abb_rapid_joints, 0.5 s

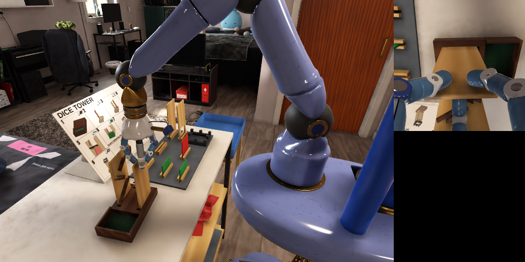R joints -21 25 -6 106 4 48 -53, 490 126 184, 2 1 -100, 41 91 2, 24, tips 0 -19 146, 16 9 147, -19 11 147. Torso joints 589. Base. Camera 146 595 594, 30 -82 -49, -94 -34 0
MoveAbsJ [-21.0,24.9,-6.1,106.3,4.0,47.7,-52.9], vmax, fine, tool0;
g_MoveTo 23.6;
Set_thumb [0.0,-18.8,146.3];
Set_index [16.2,9.0,146.5];
Set_middle [-19.0,11.2,146.7];
Set_torso [589.1];
Set_base [0.0,0.0,0.0];

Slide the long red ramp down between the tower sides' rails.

MoveAbsJ [-21.1,23.7,-6.1,105.9,3.7,49.3,-52.7], vmax, fine, tool0;
g_MoveTo 25.8;
Set_thumb [0.0,-21.8,146.3];
Set_index [19.3,11.1,146.5];
Set_middle [-19.1,11.0,146.7];
